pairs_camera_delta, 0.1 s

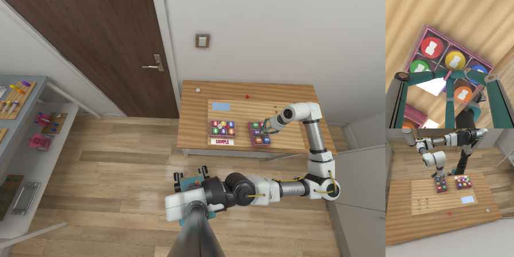R 474 22 870, 0 33 94, 5 94 -33, 6, tips 0 -13 200, 6 4 198, -6 4 199. Base. Camera 899, -1 -36 -93

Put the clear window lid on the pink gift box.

position x=+0 y=+0 z=+0 grip=+6 thumb thumb_x=+0 thumb_y=-4 thumb_z=+0 index index_x=+5 index_y=+2 index_z=+0 middle middle_x=-5 middle_y=+2 middle_z=+0 | base forward=+0 left=+0 turn_left=+0.0
